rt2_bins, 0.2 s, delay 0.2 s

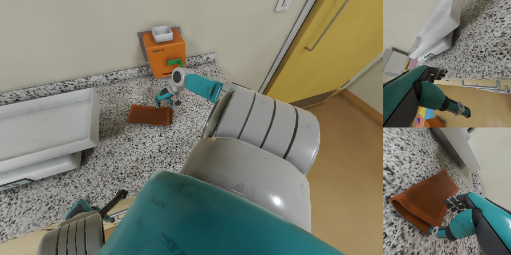R 322 -364 46, 2 1 -100, 93 38 2, 44, tips 10 4 82, 14 58 83, 3 58 83, -8 58 80, -18 59 71. L 254 19 100, 0 0 -100, -100 0 0, 63, tips 10 8 81, 14 -69 82, 3 -70 83, -8 -70 80, -19 -69 68. Camera 55 -66 476, 24 -49 -84, -90 -44 0

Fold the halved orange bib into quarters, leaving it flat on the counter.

0 129 128 122 128 127 129 78 128 128 128 128 128 128 128 128 128 128 128 128 128 128 128 128 128 128 128 128 128 0 128 128 128 128 128 128 128 128 128 128 128 128 128 128 128
